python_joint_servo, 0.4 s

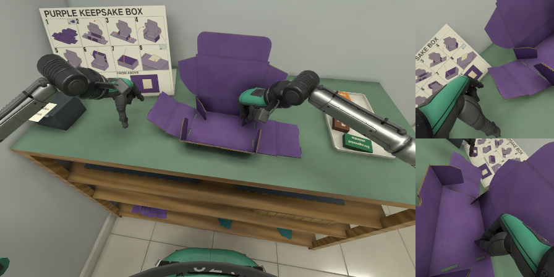R joints 54 45 -59 103 56 -55 3, 536 -98 42, 12 -1 -99, 69 72 7, 0, tips 13 42 124, 16 53 126, 6 45 62, -10 43 56, -22 42 50. L joints 31 58 -26 116 47 -69 29, 511 253 89, 5 -2 -100, -98 17 -5, 70, tips 16 12 123, 15 -102 125, 6 -44 75, -10 -40 66, -21 -39 59. Torso joints 274. Base. Head 3 47. Camera 116 4 470, 61 3 -79, 5 -100 0
right.servo_j([0.951, 0.785, -1.025, 1.796, 0.971, -0.957, 0.048])
right.gripper.move(0.000)
right.move_thumb(0.013, 0.042, 0.124)
right.move_index(0.016, 0.053, 0.126)
right.move_middle(0.006, 0.045, 0.062)
right.move_ring(-0.010, 0.043, 0.056)
right.move_little(-0.022, 0.042, 0.050)
left.servo_j([0.540, 1.017, -0.459, 2.031, 0.826, -1.200, 0.500])
left.gripper.move(0.070)
left.move_thumb(0.016, 0.012, 0.123)
left.move_index(0.015, -0.102, 0.125)
left.move_middle(0.006, -0.044, 0.075)
left.move_ring(-0.010, -0.040, 0.066)
left.move_little(-0.021, -0.039, 0.059)
torso.move(0.274)
base.move(0.000, 0.000, 0.000)
head.move(0.050, 0.822)

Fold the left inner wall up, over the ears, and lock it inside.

right.servo_j([0.942, 0.771, -1.038, 1.764, 0.985, -0.950, 0.029])
right.move_thumb(0.018, 0.071, 0.110)
right.move_index(0.023, 0.021, 0.109)
right.move_little(-0.021, 0.041, 0.051)
left.servo_j([0.386, 1.035, -0.466, 2.137, 0.655, -1.106, 0.635])
left.gripper.move(0.057)
left.move_thumb(0.015, 0.003, 0.124)
left.move_index(0.015, -0.098, 0.125)
left.move_middle(0.006, -0.044, 0.074)
head.move(0.052, 0.822)
